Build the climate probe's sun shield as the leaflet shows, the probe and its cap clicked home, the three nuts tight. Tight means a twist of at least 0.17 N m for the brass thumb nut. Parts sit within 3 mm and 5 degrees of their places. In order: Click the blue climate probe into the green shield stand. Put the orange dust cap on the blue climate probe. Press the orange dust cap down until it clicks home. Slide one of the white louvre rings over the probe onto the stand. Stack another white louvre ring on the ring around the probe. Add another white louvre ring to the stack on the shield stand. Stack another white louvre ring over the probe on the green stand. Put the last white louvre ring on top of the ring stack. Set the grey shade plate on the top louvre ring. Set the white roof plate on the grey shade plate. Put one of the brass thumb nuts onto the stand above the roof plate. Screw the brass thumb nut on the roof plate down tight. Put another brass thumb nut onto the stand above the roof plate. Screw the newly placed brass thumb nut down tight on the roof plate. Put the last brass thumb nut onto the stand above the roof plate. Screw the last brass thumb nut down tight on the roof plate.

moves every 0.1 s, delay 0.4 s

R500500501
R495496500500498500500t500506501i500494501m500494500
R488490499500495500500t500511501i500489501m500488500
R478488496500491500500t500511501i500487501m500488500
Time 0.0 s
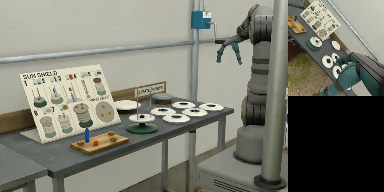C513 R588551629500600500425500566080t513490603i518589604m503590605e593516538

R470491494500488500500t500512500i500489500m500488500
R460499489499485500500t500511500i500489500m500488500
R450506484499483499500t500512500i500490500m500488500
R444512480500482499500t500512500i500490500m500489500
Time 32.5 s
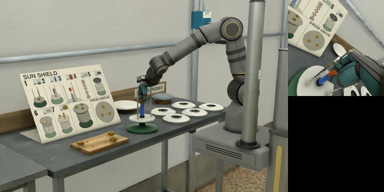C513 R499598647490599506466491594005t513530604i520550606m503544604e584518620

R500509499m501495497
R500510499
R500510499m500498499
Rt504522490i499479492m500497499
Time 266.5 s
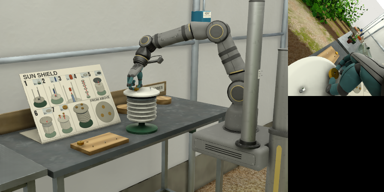C513 R491584640501600500422500437011t514521590i515554591m505536561e582519632

R502500500500547501500
R502500500500547500500
R502500500501549500500m500500498
R502500500501554500500
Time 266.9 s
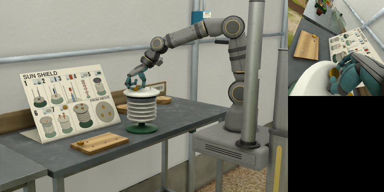C513 R492584640501600500401501513010t514523590i515555592m505536557e591516624

R501499500501560500500
R501499500501564500500m500501498
R501499499501566500500
R501499499501567500500t500502499i501496499m500500499
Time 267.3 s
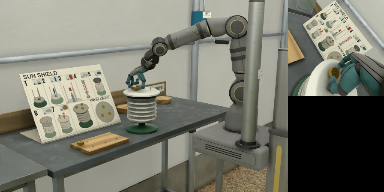C513 R492584640501600499426501568010t515523590i514555592m505536555e589516623

R501500499501567500500t501500500i500500499m500499501
R501500500501542499500t500499500i500501500
R501500501501497499500t500498500i500502500
R501499502500457500500t500497500i500502500
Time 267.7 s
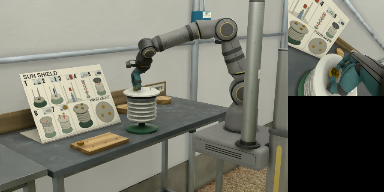C513 R492584640500600499499501600011t514523590i515555592m505537553e572522623

R501499502500438500500t500497500i500503500
R500499502500434500500t499495500i499504500m500500503
R499499502500433500500t499497500m500500505
R500499502500436500500m500500505
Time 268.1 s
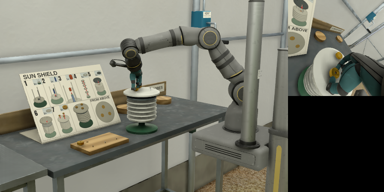C513 R492584640500600500513501599014t515521591i515557592m505536554e569524623

R500499501500442501500m500500505
R499499501499447501500t500501500
R498499502499451501500m500501503
R498499503500453501500
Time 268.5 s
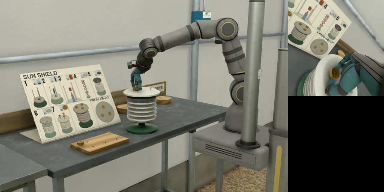C513 R492584640501600500443501582019t514517591i514561592m505536557e587517623

R498499503500453501500
R498499501500449500500
R498499500500445500500t500501500i500498500
R498499499499440501500t501505500i501495500
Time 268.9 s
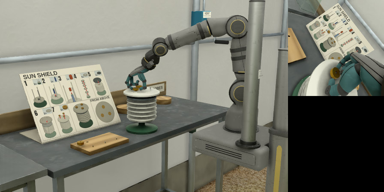C513 R492584640501600499404501530019t514517591i514561592m505536562e592516624

R498499499499437501500i501495500
R499500499499434501500i501495500
R499500499500434500500t500501500i501495500
R500500500500450500500t499497500i500495500
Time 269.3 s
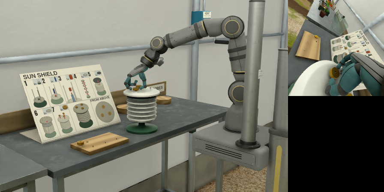C513 R491584640501600501406501466018t514518591i514560592m505537562e585518630

R500501501500473500500t499500499i500498499
R501500501500491500500t500504498i501496497m500500498
R502500501t500507497i501494496m500500497
Rt500506498
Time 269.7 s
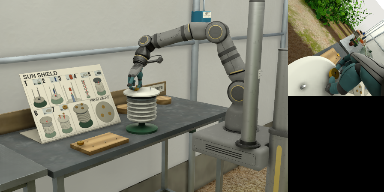C513 R491583640500600500466500406013t515520591i515554592m505537562e570526640

R501499501500501500500t500506498i501492497m500500497
R501499501500517500500
R501500501500539500500m500500497
R501500501500558500500
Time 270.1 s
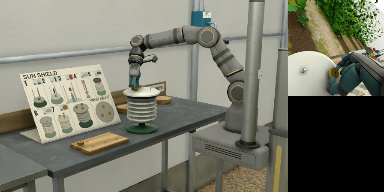C513 R491584640500600500473500404011t514522590i515554591m505537560e568528641

R502500502500565500500
R502500502500565500500m500500498
R502500501500562500500
R503500501500557500500
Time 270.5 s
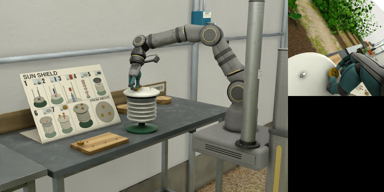C513 R491584640500600500447500415011t514522590i515554592m505537557e576522636

R502500500500552500500t501505498m500500498
R502500500500548501500
R502500499500547501500
R502500499500548500500
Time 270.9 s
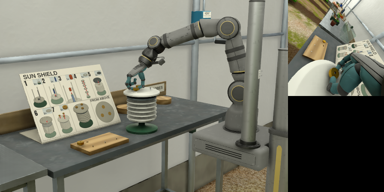C513 R491584641501600500402501479011t514522591i515554592m505537555e589516626

R501500499501551500500
R501500499501556500500
R501500499501562501500
R501500499501565500500
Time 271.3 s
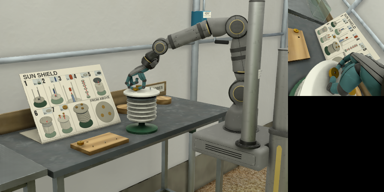C513 R492584641501600499408501539010t514523590i514555592m505537553e591516623

R501500499501567500500t501504498i501493497m500501499
R500500499501567500500t500502499i500497499m500501500
R500500499501562500500t500499500i500501500m500499500
R500500500500525500500i500501500m500499501
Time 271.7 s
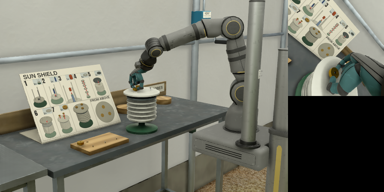C513 R492584640500600499456501590010t514523590i514555592m505537553e580519623

R500500501500480499500t500498500i500502500
R501499502500446500500t500497500i500502500
R501499502500435500500t499494501i499506500m500500501
R500499502500434500500t499495500i499505500m500500504
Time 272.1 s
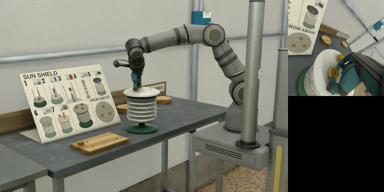C513 R492584640499600500534500594012t514522591i514556592m505537553e564527623

R499499501500435500500t500498499m500500505
R499499501500439501500m500500505
R499499501499443501500m500500505
R499499502499448501500t500501500
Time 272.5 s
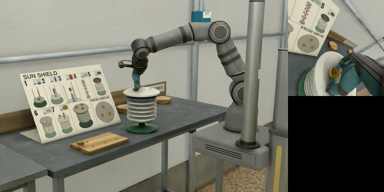C513 R492584640500600499473501596018t513517591i514560592m505537554e580519623

R498499503500451501500i500499499
R498499502500454501500m500500501
R498499502500452500500
R498499501500448500500
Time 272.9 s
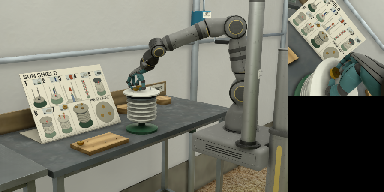C513 R492584640501600499410501544020t513517590i514562592m505537561e592516623

R498499500499443501500t501503500i501497500
R498499499499439501500t501505500i501495500
R498500499499435501500
R499500499500433501500i500495500e454525530
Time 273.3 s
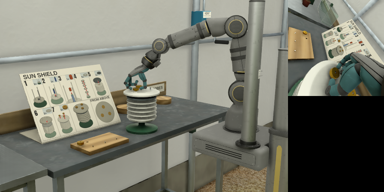C513 R492584640501600500400501494019t513517590i514561591m505537562e589516627

R499500499499444501500t500499500i500495500
R500500500500485500500t499497500i500495500
R501500501500528499500t499501499i500499499
R503499502500557500500t500505498i500498498m500500498
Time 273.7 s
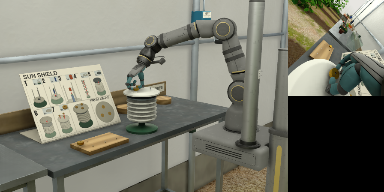C513 R491584640500600500433500426013t514521590i515557591m505537562e576522637

R503499503500564500500t501507498i501495497m500500497
R502500502500563500500
R502500502500560500500t501506499i501492498m500500497
R502500501501556500500
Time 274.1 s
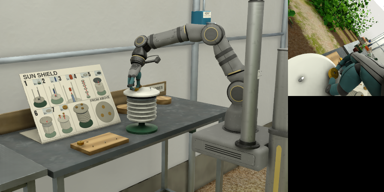C513 R491584640501600500432500426012t513521590i515554591m505537562e578521635

R502500501500551500500m500500497
R502500500500547500500t501505498
R502500500500547501500
R502500500501549500500m500500498
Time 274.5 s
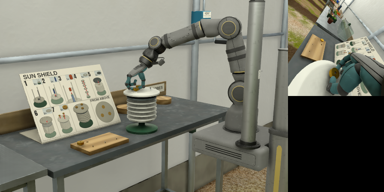C513 R491584640501600500401501485011t514522590i515555591m505537558e590516626

R501500500501553500500
R501500500501558500500
R501500499501563500500m500501498
R501500499501566500500
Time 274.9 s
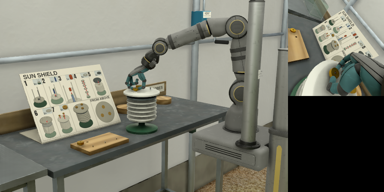C513 R492584640501600499414501552010t514523590i514555592m505537556e591516623

R501500499501567500500t500503499i501495498m500500499
R501500499501567499500t500501500i500499500m500499501
R501500499501550499500t500499500i500501500
R500500500501507499500t500498500i500502500
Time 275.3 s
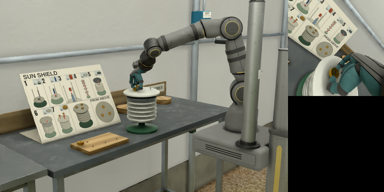C513 R492584640500600499474501596011t514523590i514555592m505537553e578520623

R501500502500465500500t500497500i500502500
R501499503500440500500t500497500i500502500
R501499502500434500500t499495500i499505500m500500503
R499499502500433500500t499497500i499504499m500500505
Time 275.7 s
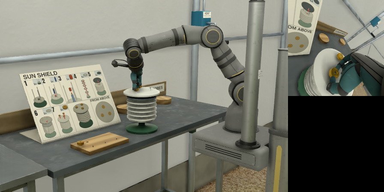C513 R492584640500600500534501594012t514522591i514556592m505537554e564527622

R499499501500436500500t500499500m500500505
R499499502500441501500m500500505
R499499501499446501500
R499499502499449501500
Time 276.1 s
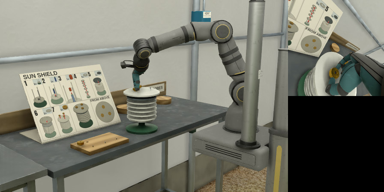C513 R492584640501600499465501594018t514517591i514560592m505536556e582518623

R498499502500452501500
R498499502500453501500
R498499501500451500500
R498499501500446500500m500500501
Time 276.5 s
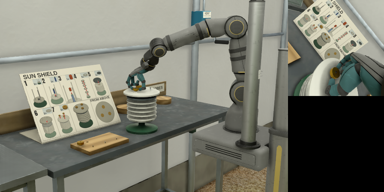C513 R492584640501600499411501546019t514517591i514562591m505536561e592516623

R498499500499441501500t501505500i501495500
R498499499499437501500
R498499499499435501500t500504500i500495500
R499500499499433501500t500502500i500495500
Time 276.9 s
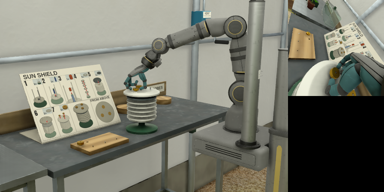C513 R492584640501600500401501488019t514517591i514562591m505536562e588517627

R500501500499458500500t499497499i500495500
R500501501500503500500t499498499i500499500
R501500501501543500500t500502499i501498499m500500499
R503499502501562500500t500505499i501496498m500500497
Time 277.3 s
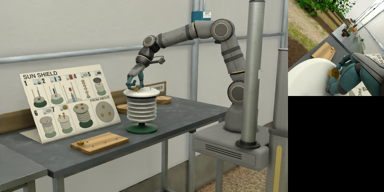C513 R491584640500600500439500421013t515521591i514557591m505536563e574523638

R503499502500564500500t501505499
R502499502500562500500t501505499i501495498m500500497
R502499502500558500500t501505498i501494497m500500497
R502500501500553500500
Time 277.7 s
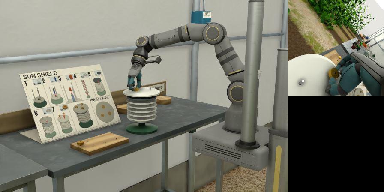C513 R491584640500600500434500425013t514520590i515554591m505536562e580520634

R502500501500549501500m500500497
R502500500500547501500t500503499
R502499500501548500500m500500497
R501499500501550500500
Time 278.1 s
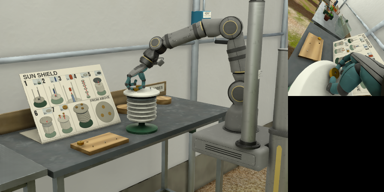C513 R491584640501600500400501500010t514523590i515555591m505536558e590516625

R501499500501555500500
R501499500501560500500m500501498
R501499500501565500500
R501499499502567500500m500501499
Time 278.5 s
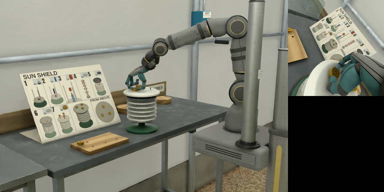C513 R492584640501600499414501550010t514523590i515555591m505536555e590516623

R501499499501567500500t500501499i500497499
R501499499501566499500t500500499i500501500m500499501
R501499499501550499500t500499500i500501500
R501500500501527499500t500498500i500502500
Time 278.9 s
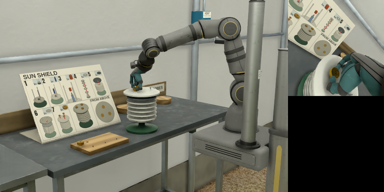C513 R492584640500600499472501596011t514523590i515555591m505537553e576520623

Rt500497500i500502500
Rt500495500i500504499
Rt500497500m500500502
R500500501500499500500t500498500i499503500m500500505
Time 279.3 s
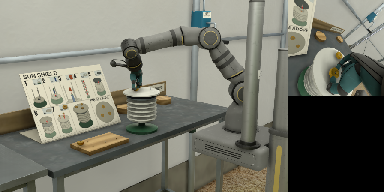C513 R492584639500600500544500590012t514522590i515557592m505537554e561530622

R500499502500483500500m500500505
R500499502499461500500m500500505
R501498502499442500500m500500504
R501499502500435500500
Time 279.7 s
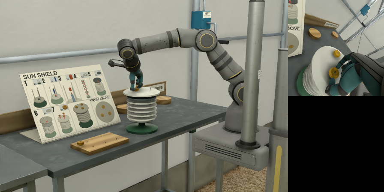C513 R492584639500600500546500589018t514517590i515561591m505536556e561530622

R500499502500434500500
R499499502500434500500
R499499501499437501500m500500501
R500499501499443501500
